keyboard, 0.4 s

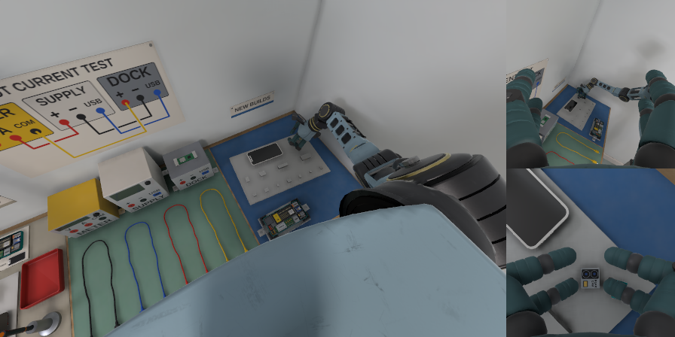R 172 687 542, -47 87 17, 35 0 94, 24, tips 19 -20 109, 19 20 109, -19 21 109, -19 -21 109. L -452 68 113, 73 7 68, 65 -40 -65, 112, tips 19 66 131, 19 -66 131, -19 -66 131, -19 66 131. Base. Head -28 60. Camera 720, 0 87 50, 100 0 0

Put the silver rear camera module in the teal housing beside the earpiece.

R> f15 x1
